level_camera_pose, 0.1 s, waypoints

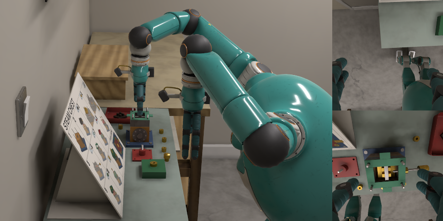R -61 662 1733, 2 100 6, -6 -6 100, 97, tips 0 -57 146, 12 56 146, -12 56 147. L 84 572 1262, 0 100 1, 4 -1 100, 126, tips 0 75 145, 12 -74 147, -12 -74 147. Camera 792, 2 36 93, 100 -4 0
R485665683502600506494494600097t500500500i500500500m500500500 L521643566500600501504499600126t500500500i500500500m500500500

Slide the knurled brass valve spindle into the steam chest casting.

R485664683502600506496494600097t500499500 L521643566500600500504500600126
